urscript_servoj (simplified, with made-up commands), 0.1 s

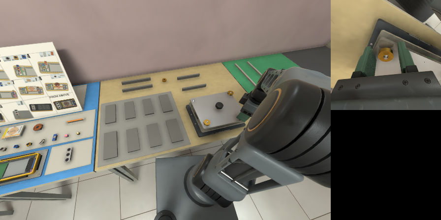R joints 41 -4 125 0 59 92, 302 -211 78, 0 0 -100, -73 68 0, 45. Torso joints 385. Base. Head -4 54. Camera 12 161 548, 58 -4 -81, -7 -100 0
servoj([0.7170, -0.0691, 2.1845, 0.0014, 1.0281, 1.6045])
rq_move(134)
set_torso([0.385])
set_base([0.000, 0.000, 0.0000])
set_head([-0.0716, 0.9499])

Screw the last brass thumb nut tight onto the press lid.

servoj([0.7171, -0.0723, 2.1815, 0.0017, 1.0342, 1.6035])
set_base([0.000, 0.000, 0.0001])
